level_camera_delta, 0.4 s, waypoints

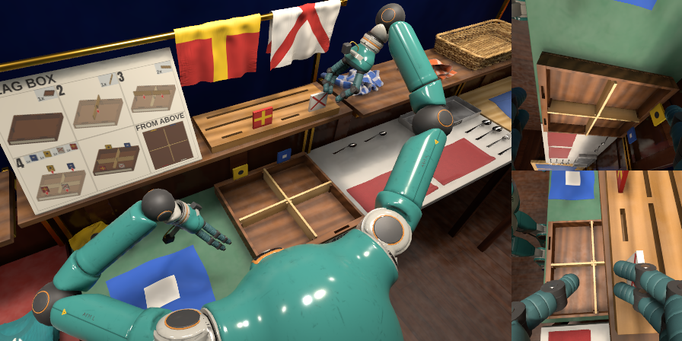R 241 521 835, -51 83 -22, -46 -5 89, 32, tips 0 -25 145, 12 24 146, -12 24 147. L -121 771 533, 36 86 36, -65 -5 76, 126, tips 0 75 145, 12 -74 147, -12 -74 147. Base. Camera 1795, 1 71 70, 100 -2 0

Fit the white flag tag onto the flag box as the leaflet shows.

R499507556497501497501t500500500i500500500m500500500 L500500500i500500500m500500500 B500500500
